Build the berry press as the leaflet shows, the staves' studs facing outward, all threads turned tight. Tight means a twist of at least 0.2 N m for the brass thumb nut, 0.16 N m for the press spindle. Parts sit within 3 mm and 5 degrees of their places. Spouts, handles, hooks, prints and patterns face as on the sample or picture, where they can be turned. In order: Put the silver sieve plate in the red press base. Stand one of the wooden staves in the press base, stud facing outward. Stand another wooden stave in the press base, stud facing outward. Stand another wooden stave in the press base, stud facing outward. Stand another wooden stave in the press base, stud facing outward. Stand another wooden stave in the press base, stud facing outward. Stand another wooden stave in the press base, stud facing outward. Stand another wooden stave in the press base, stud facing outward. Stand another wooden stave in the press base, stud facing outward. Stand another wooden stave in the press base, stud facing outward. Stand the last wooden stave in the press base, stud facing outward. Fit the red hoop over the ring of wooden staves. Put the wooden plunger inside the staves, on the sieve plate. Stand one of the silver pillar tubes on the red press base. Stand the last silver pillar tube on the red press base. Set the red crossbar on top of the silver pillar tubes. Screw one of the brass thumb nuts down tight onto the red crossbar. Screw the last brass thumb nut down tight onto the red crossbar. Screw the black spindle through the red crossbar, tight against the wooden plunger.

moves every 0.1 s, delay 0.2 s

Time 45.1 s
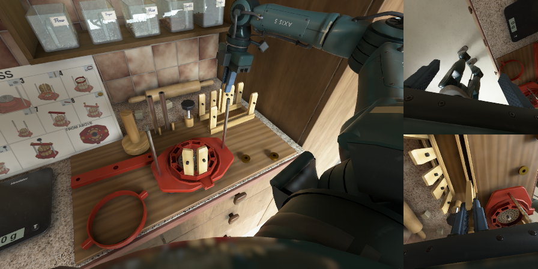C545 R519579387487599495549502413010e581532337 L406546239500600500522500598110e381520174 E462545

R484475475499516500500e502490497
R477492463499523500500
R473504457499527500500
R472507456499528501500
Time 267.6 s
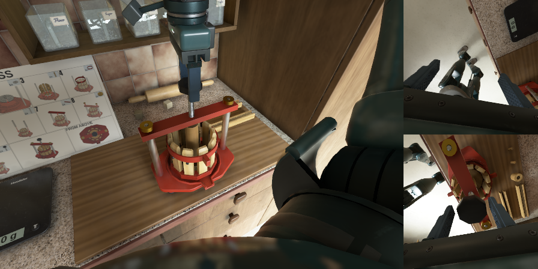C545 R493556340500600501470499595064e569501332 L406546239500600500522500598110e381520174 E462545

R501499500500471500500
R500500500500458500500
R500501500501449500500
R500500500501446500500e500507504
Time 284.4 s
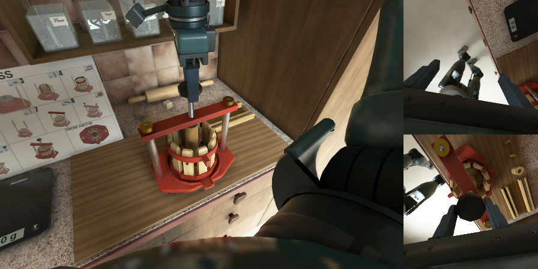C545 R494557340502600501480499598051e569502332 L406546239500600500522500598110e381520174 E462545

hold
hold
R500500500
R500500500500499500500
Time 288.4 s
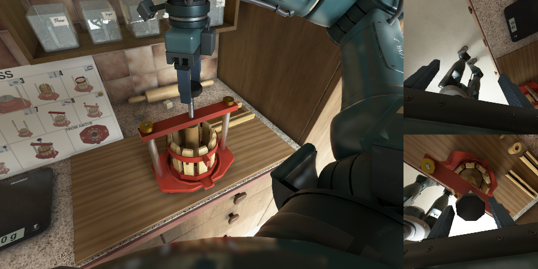C545 R494557340501600501523499597064e567521342 L406546239500600500522500598110e381520174 E462545

R500500500500500500497
hold
R501500500500501500497
hold
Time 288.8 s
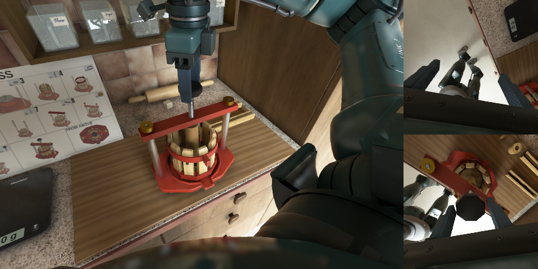C545 R494557340501600501522499597058e567521342 L406546239500600500522500598110e381520174 E462545

R500500500500500500497
hold
R500500500500500500497
hold
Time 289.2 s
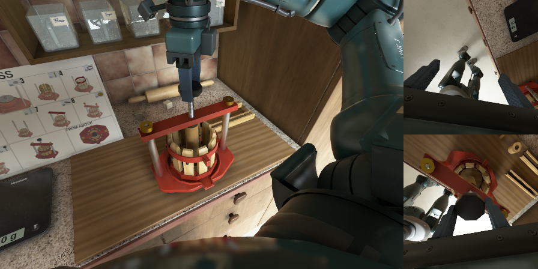C545 R494557340501600501523499597051e567522342 L406546239500600500522500598110e381520174 E462545

R500500500500502500497
R500501500500515500500
R500501500500530500500
R500501501500543500500e501495498
R500501501500551500500
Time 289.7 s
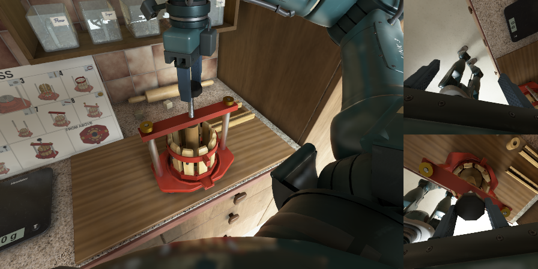C545 R494557340501600501543499590051e567521342 L406546239500600500522500598110e381520174 E462545

R500501501500555500500
R500501501500557501500e502495498
R501501502500557501500
R501501502500557501500
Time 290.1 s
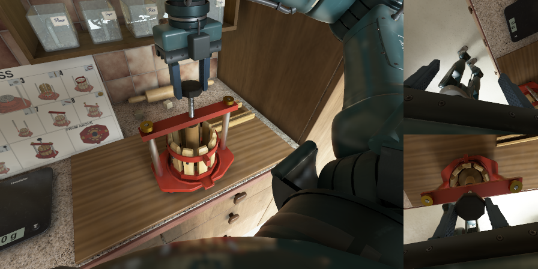C545 R494557339501600502594498535051e567519341 L406546239500600500522500598110e381520174 E462545

R501501502500557501500e503494497
R502501502500557501500
R502501502500556501500
R503501502500557501500e504496497
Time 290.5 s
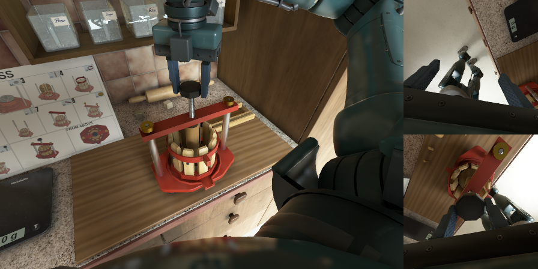C545 R494558339502600501590499456051e568517340 L406546239500600500522500598110e381520174 E462545

R503501502500557501500
R503501501501556501500
R504501501501556500500e503494496
R504501500500557500500e503492495
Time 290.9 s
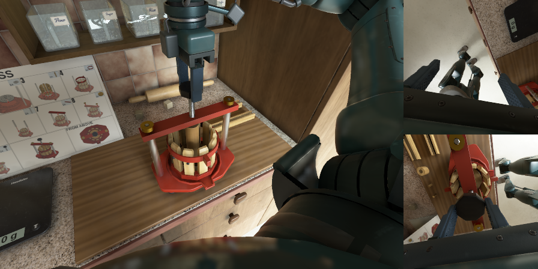C545 R493558340501600501529501404051e568515339 L406546239500600500522500598110e381520174 E462545

R504501500500557500500e503493496
R504501499500557500500e502494497
R504501499499556500500e501494497
R504501498499556500500e501495497
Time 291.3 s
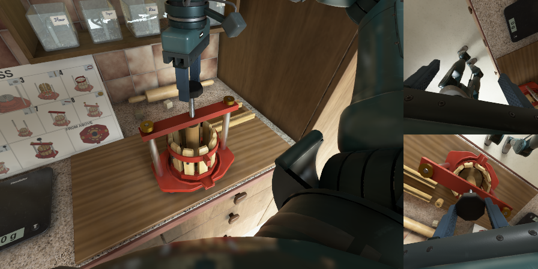C545 R493558340500600502450502414051e569512338 L406546239500600500522500598110e381520174 E462545

R503501498499556500500e501494497
R503501497498556500500
R502501497498557500500
R502500497498557501500e501492495
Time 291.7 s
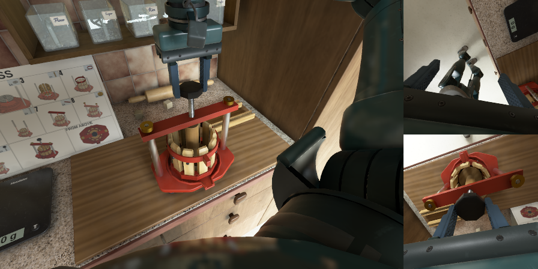C545 R494558340501600503403501477051e569509336 L406546239500600500522500598110e381520174 E462545

R501500497498556501500
R501500497499556501500
R500500497499556501500
R500500497499555501500e501491495
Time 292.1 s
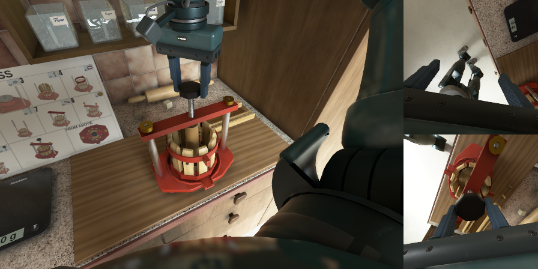C545 R494558340501600502417500556051e569506335 L406546239500600500522500598110e381520174 E462545

R499500497499548502500
R499500498499538501500
R499500498500522501500
hold
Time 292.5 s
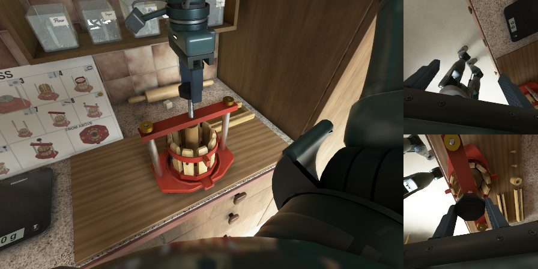C545 R494558340501600501472499596051e569503333 L406546239500600500522500598110e381520174 E462545

R499500499500501500500
hold
R499500499500500500513
hold
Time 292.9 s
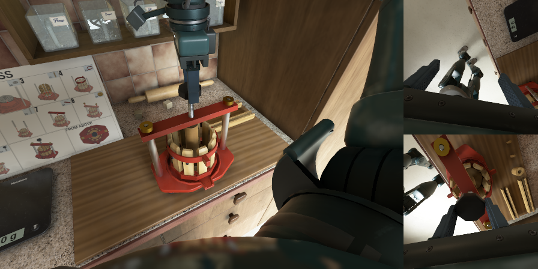C545 R494558340502600502479499598051e569503333 L406546239500600500522500598110e381520174 E462545

hold
R499500499
hold
R500500500500498500500
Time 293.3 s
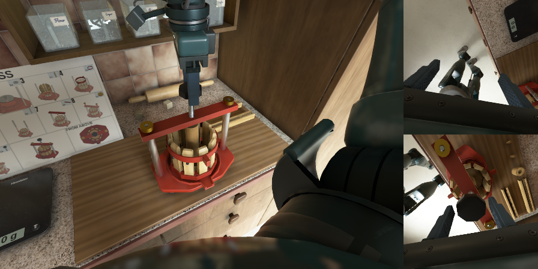C545 R494558340501600502479499598064e569503333 L406546239500600500522500598110e381520174 E462545

R500500500500495500500
R500500500500484500500
R500500500500472500500
R500499500500460500500e501505502
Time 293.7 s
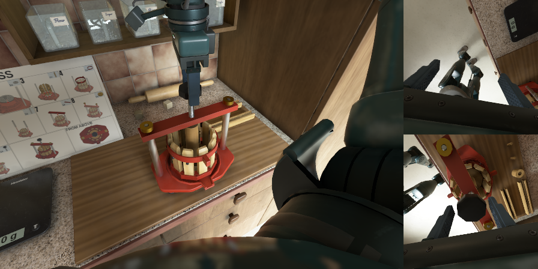C545 R494558340501600502469499595064e569504333 L406546239500600500522500598110e381520174 E462545

R500500500500452500500
R500500500500448500500
R501500501501447499500
R500500501501447500500e500505503
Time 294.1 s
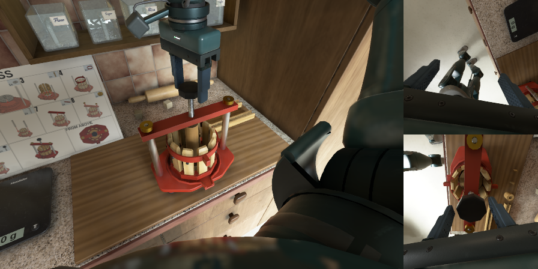C545 R494558340501600501418500557064e569506335 L406546239500600500522500598110e381520174 E462545

R500500500500448500500
R500500499500448499500
R500500500501447499500
R500500500501447500500e500505502
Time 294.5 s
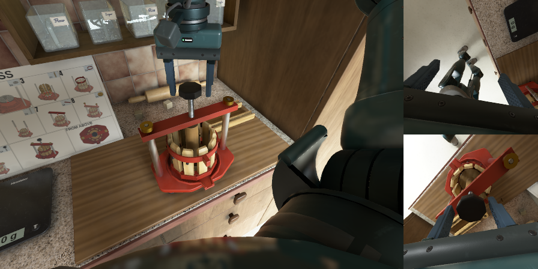C545 R494558340501600501401501485064e569509337 L406546239500600500522500598110e381520174 E462545

R500500500500447500500
R500500500500448500500
R500500501500448499500
R501500500501447499500e500504502
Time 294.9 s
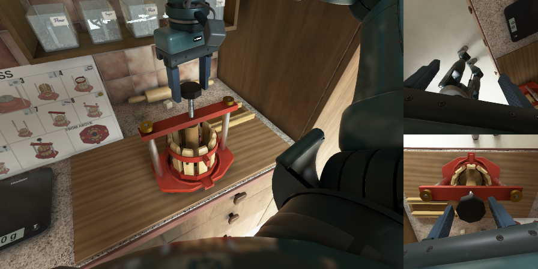C545 R494558340501600501439501420064e569512338 L406546239500600500522500598110e381520174 E462545

R500500500500447500500
R500500500500447500500
R500501500500447499500e499505502
R500500500501447499500
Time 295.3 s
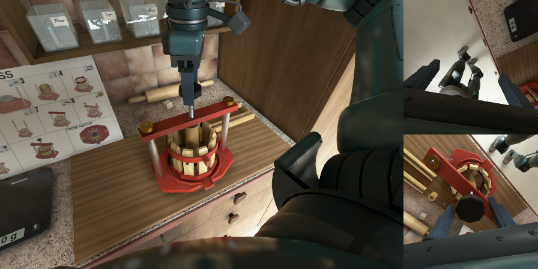C545 R494558340501600501511501401064e569515339 L406546239500600500522500598110e381520174 E462545

R500499500500448500500
R500500500500448500500e500504502
R500501500500449500500
R500500500500455499500
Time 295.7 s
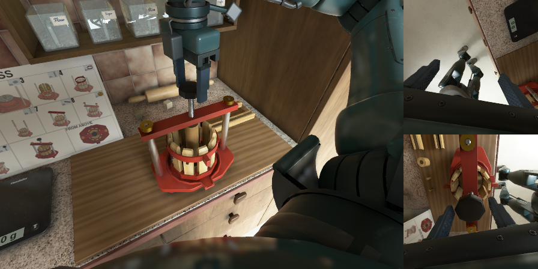C545 R494558340501600501577500436064e568516340 L406546239500600500522500598110e381520174 E462545

R500500500500464499500
R500500500500479500500
R501500500500492500500
hold
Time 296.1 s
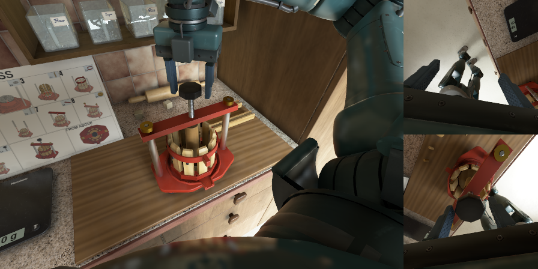C545 R494558340501600501598499483064e568518341 L406546239500600500522500598110e381520174 E462545

R500500500500500500497
hold
R500500500500500500497
R500500500
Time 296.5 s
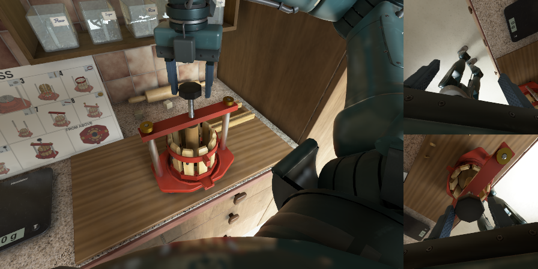C545 R494558340501600501599499484061e568518341 L406546239500600500522500598110e381520174 E462545

R500500500500500500497
hold
R500500500500500500497
hold
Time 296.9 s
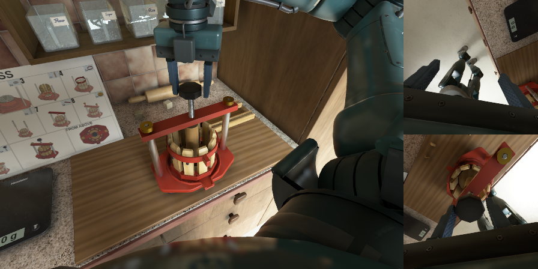C545 R494558340501600501599499484055e568518341 L406546239500600500522500598110e381520174 E462545

R501500500500500500497
hold
R502500500500503500500
R502500500500514500497
R502500500500527500500e502495497
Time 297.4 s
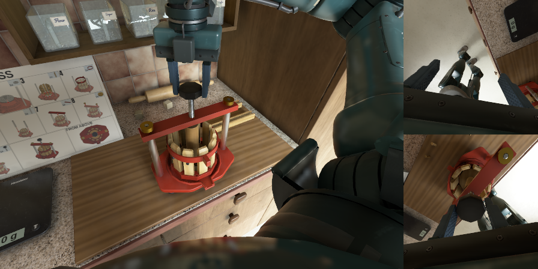C545 R494558340501600501599500484051e568518341 L406546239500600500522500598110e381520174 E462545

R502500500500539500500
R502500500500548500500
R502500500500552500500
R502500500500552501500e502494497
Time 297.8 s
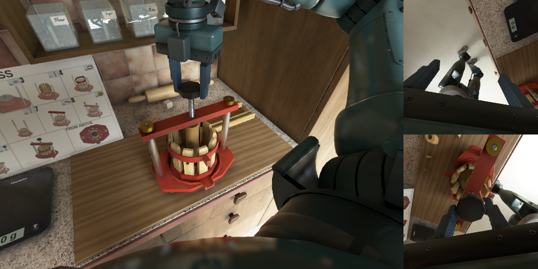C545 R494558340501600501583500444051e568516340 L406546239500600500522500598110e381520174 E462545

R502500500500552501500
R502500500500552501500
R501500499500553500500e501493497
R500501499499555500500
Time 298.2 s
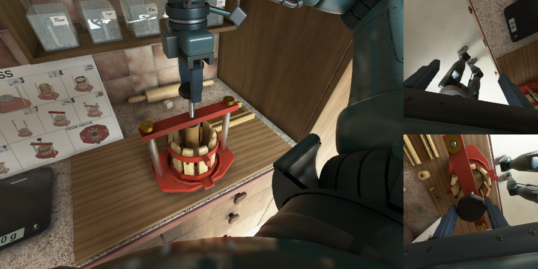C545 R494558340501600502525501403052e569515339 L406546239500600500522500598110e381520174 E462545

R500501499499555500500
R501501500499555500500
R501501500499555500500e502492496
R500501500500554500500
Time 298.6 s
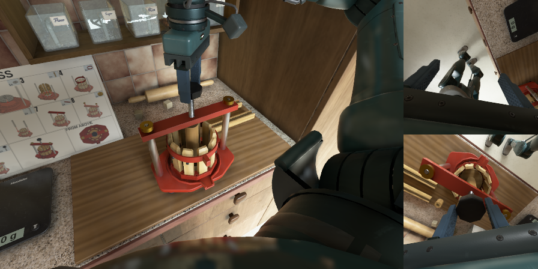C545 R494558340501600501453502412052e569513338 L406546239500600500522500598110e381520174 E462545

R500501500500548500500
R500501501500538500500
R500501501500524500500
R501501501500511500500
